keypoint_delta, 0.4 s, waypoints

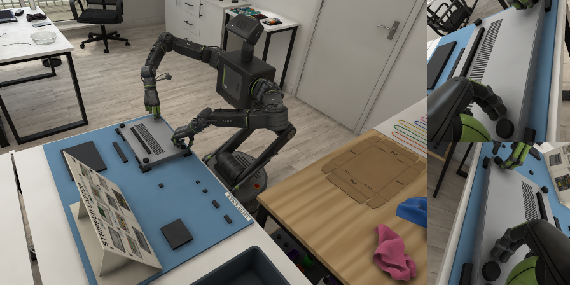R -245 896 1295, 0 100 0, 27 0 -96, 35, tips 15 21 124, 24 72 125, 6 72 125, -10 41 65, -21 39 60. L -78 896 1052, 0 100 0, 95 0 -30, 36, tips 15 -21 124, 24 -72 125, 7 -72 125, -10 -40 66, -22 -39 59. Base. Camera 954, 5 64 77, 100 -7 0

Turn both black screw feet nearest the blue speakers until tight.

R502501500469499487527499511t500500500i500500500m500500500r500499501l500500500 L500500499505500533495501471t500500500i500499500m500499500r500500500l501500500 B500500500
